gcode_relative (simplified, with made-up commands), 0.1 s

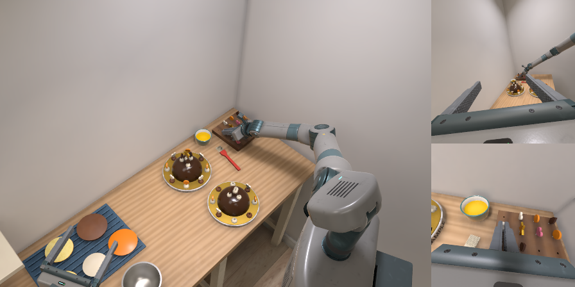R 596 -793 928, 70 -28 -66, -37 -93 0, 5. L 684 133 1337, 11 -99 -7, -99 -10 -8, 128. Base. Camera 207 482 2342, 21 -63 -75, -93 -37 5

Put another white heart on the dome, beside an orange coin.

T1 G91 G1 X-0.2 Y0.2 Z8.1 A0.0 B0.0 C0.0 S6.3
